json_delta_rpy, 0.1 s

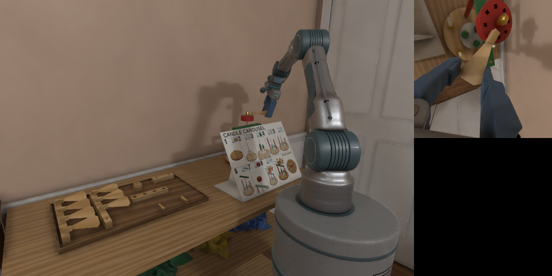R 640 -313 298, 36 3 -93, 87 -37 33, 44. Base. Camera -388 686 507, 83 -49 -25, -51 -86 0

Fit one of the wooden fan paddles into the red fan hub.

{"arm": {"position": {"x": -0.1, "y": 0.0, "z": -3.2}, "grip": 0.39}}
